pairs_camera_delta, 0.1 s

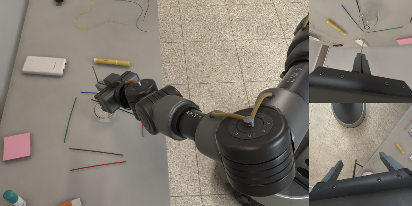R 206 -462 920, 1 53 85, -68 63 -39, 110. L -143 -46 897, -58 -19 79, -70 61 -38, 1. Camera 1658, -1 -53 -85

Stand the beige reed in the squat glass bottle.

R: position x=+0 y=+0 z=+0 | L: position x=+1 y=+6 z=+2 rotation rx=+4.1 ry=-2.5 rz=-0.8 grip=-1
